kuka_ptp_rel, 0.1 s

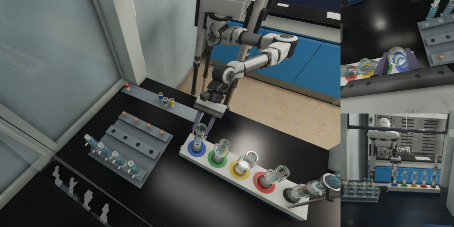R joints -77 102 82 107 103 56 -39, 834 176 271, 71 0 -71, 0 -100 0, 41. Torso joints 655. Base. Camera 1169 265 862, -47 -32 -82, -51 86 -4

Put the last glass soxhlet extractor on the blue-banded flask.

PTP_REL {A1 0.01, A2 -0.36, A3 0.46, A4 0.14, A5 0.60, A6 -0.30, A7 -0.22}
GRIP(35.6)
